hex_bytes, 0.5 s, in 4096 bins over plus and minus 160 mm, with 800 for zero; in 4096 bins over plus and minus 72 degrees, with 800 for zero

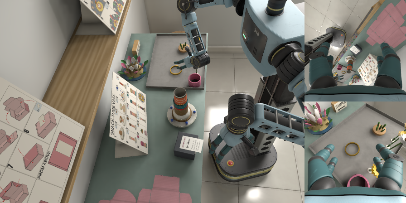R 32 1208 1134, -43 64 64, 83 -1 56, 95, tips 18 -56 131, 19 55 131, -19 55 131, -19 -55 131. L 151 818 368, 0 100 0, -89 0 -46, 112, tips 19 66 131, 19 -66 131, -19 -66 131, -19 66 131. Base. Camera 1362, -11 81 57, 99 14 0

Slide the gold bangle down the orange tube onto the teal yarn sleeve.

742753C8D75F84C8892738008008008008008008008008008008008007FC7FF7FF800800800000800800800800800800800800800800800800800800800
